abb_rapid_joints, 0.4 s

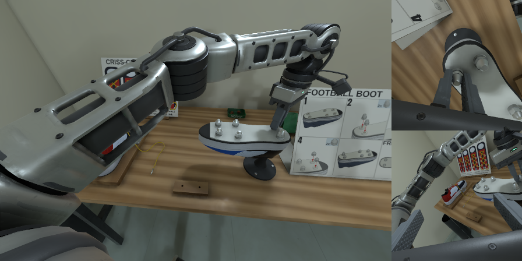R joints 22 42 31 134 -59 84 9, 299 -191 340, 28 95 -16, 88 -32 -37, 110. L joints 105 -9 -97 42 -74 95 -66, 527 -55 188, 0 0 -100, -89 45 0, 16. Torso joints 342. Base. Camera 119 35 427, 72 32 -62, 41 -91 0
T_ROB_R: MoveAbsJ [22.4,41.5,31.0,134.3,-59.0,84.0,9.4], vmax, fine, tool0;
T_ROB_R: g_MoveTo 110.0;
T_ROB_L: MoveAbsJ [104.5,-9.2,-96.6,41.7,-73.8,94.9,-66.1], vmax, fine, tool0;
T_ROB_L: g_MoveTo 15.5;
Set_torso [342.2];
Set_base [0.0,0.0,0.0];

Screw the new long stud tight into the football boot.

T_ROB_L: MoveAbsJ [103.4,-9.1,-93.9,41.9,-76.8,95.9,-117.4], vmax, fine, tool0;
T_ROB_L: g_MoveTo 0.0;
